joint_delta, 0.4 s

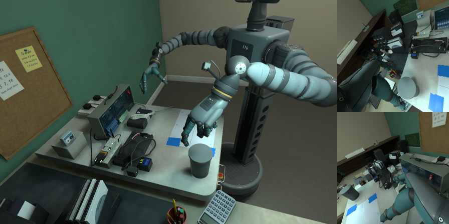R joints 64 71 -69 101 -62 31 -153, 499 -162 1011, 0 84 -55, 100 0 0, 96, tips 15 -12 123, 21 105 124, 4 106 126, -13 107 121, -27 101 104. L joints 90 58 -72 95 70 -80 39, 526 259 1048, -2 -2 -100, -100 -4 2, 96, tips 15 12 123, 24 -106 124, 6 -106 125, -10 -40 66, -22 -40 57. Torso joints 716. Camera 774 586 1455, -32 -72 -61, -88 46 -8

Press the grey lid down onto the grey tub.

Rt500500500i500500500m500500500r500500500l499504498 L503498502497502496498500t500500501i500500500m500500500l501501502
